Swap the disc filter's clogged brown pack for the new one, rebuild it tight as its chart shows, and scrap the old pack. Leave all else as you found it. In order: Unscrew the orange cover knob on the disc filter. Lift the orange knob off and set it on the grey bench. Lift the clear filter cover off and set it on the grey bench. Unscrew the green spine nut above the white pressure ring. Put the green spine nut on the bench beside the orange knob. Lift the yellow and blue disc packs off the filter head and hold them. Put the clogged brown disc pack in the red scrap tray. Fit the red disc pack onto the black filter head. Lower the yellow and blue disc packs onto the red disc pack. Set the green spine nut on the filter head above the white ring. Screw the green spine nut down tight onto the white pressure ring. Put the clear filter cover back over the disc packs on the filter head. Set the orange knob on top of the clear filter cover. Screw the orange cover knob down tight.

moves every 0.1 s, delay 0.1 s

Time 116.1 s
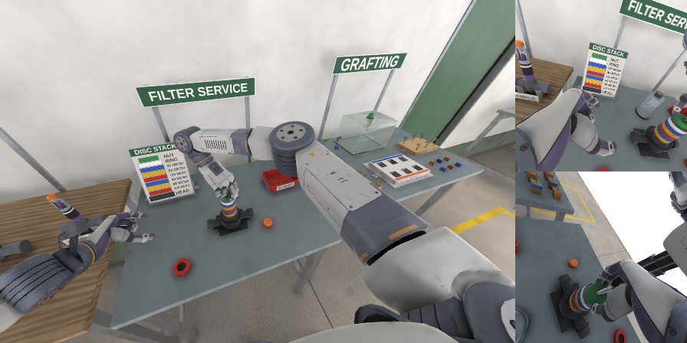C541 R473617354500600500583500444035t515521625i523571626m506571626r490543556l478542551e521554333 L418615321559564549564500423050t515498624i515408625m506457574r490460566l478461559e368584204

R501499501501517500500t500496500i500504500m500504500e502500501
R501499501501529500500t501494499i500508499m500507499r500499502l500499501
R500501500500543500500t501494500m500507500r500498504l500498504
R500502499500554501500t501497500i500504500m500504500r500496505l501498506e527508509 Le499500500
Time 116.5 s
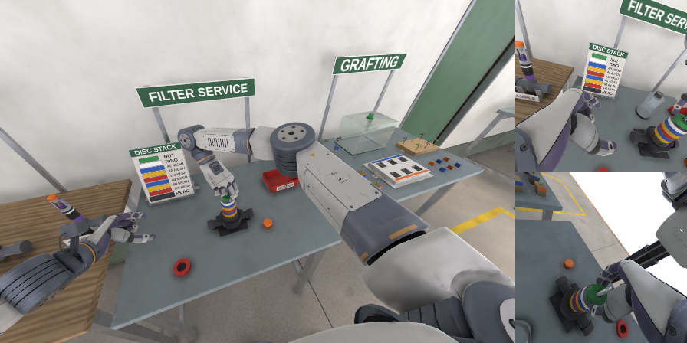C541 R474617355501600501571500429043t515517625i524575626m506575626r490543556l478542551e522555333 L418616321559564549564500423050t515498624i515408625m506457574r490460566l478461559e368585204

R500501500500559501500r500498506l500500504
R500500501500560501500t500501500l501500502e550501512
R500499500500561501500i500499500r500501503l500500502
R500500499500561501500t500501500r500500503
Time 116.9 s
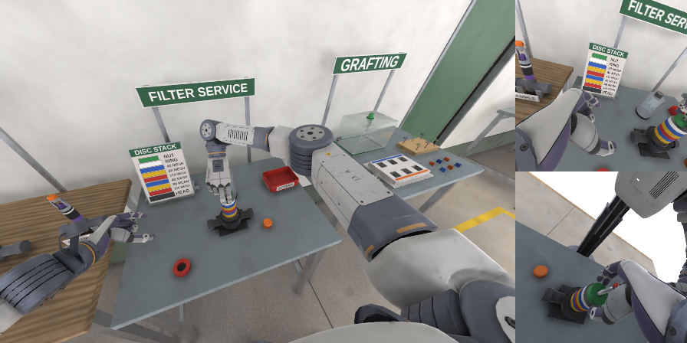C541 R474617355501600501506501400051t515514624i524579626m506579626r490540562l478540556e535558337 L418616321559564549564500423050t515498624i515408625m506457574r490460566l478461559e368584204

R500499499500560501500e564497504
R500500499500560501500l500500502
R500499500500561501500r500500501e557485496
R500500499500558502500
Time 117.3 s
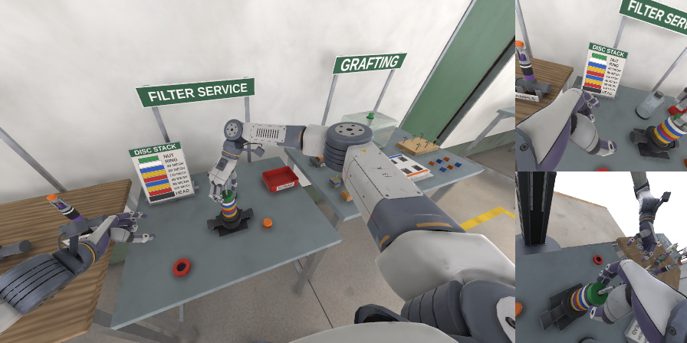C541 R474617355502600501433501425049t515514624i524579625m506579626r490540565l478540558e557556339 L418615321559564549564500423050t515498624i515408625m506457574r490460566l478461559e368584204

R500499499500554502500l501499501e537471492
R499500498500549501500e520459492
R499499498500542501500
R499499499500534501500e495452492
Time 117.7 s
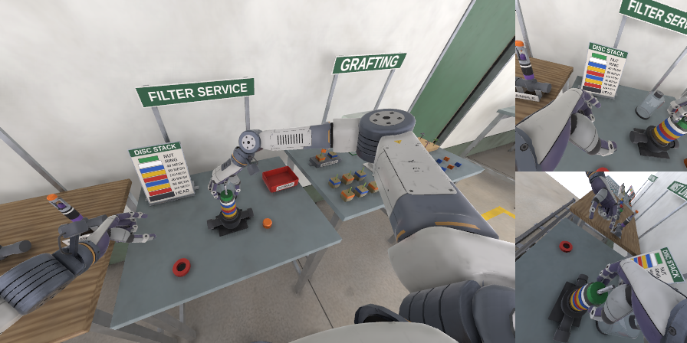C541 R473616355501600500400501495049t515515624i524579625m506579626r490540566l479539560e571541336 L418615321559564549564500423050t515498624i515408625m506457574r490460566l478461559e368584204

R500500499500529500500e486456492
R500500500500527500500e484464493
R500501499500528500500e491481496
R500501499500530500500e499502501
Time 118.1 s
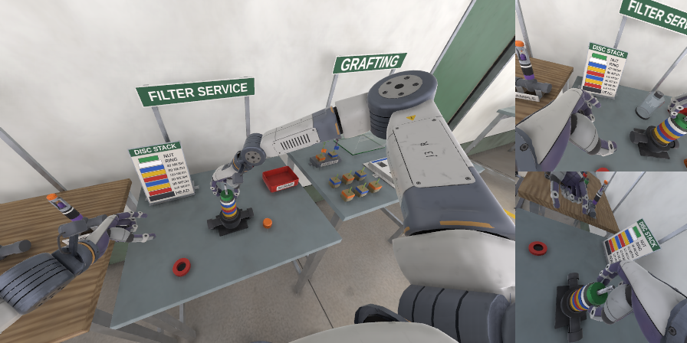C541 R474616355500600500404500528049t515515624i524579625m506579626r490540566l479539560e568530333 L418615321559564549564500423050t515498624i515408625m506457574r490460566l478461559e368584204

R500500500500532500500e505522506
R500500501500534501500e505532508
R500500502500541501500e495530508
R499500501500551500500
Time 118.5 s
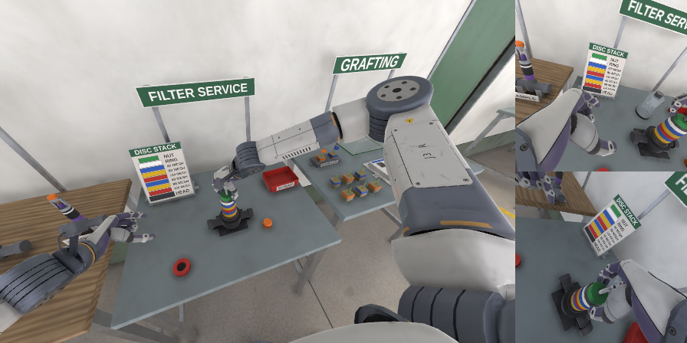C541 R474617354500600500423500564049t515515624i524579625m506579626r490540566l479539560e569535335 L418615321559564549564500423050t515498624i515408625m506457574r490460566l478461559e368584204

R498499500500558500500
R498499499501561499500e448503505
R499501500500561499500
R500501500500560499500e444502499
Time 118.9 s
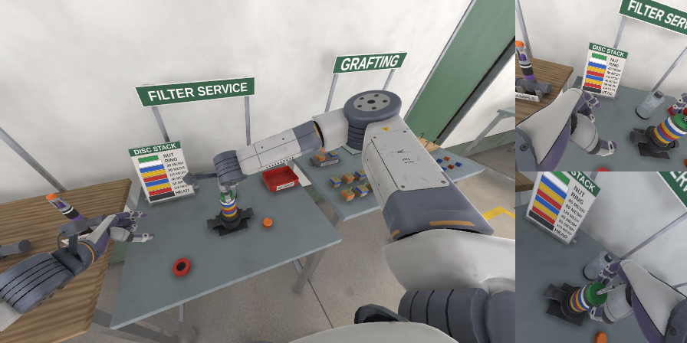C541 R473616355499600499482500598049t515515624i524579625m506579626r490540566l479539560e557540337 L418615321559564549564500423050t515498624i515408625m506457574r490460566l478461559e368584204

R500501499500560499500e447503496
R500500499500560499500
R500501499500560499500
R500501499499560500500e461514493
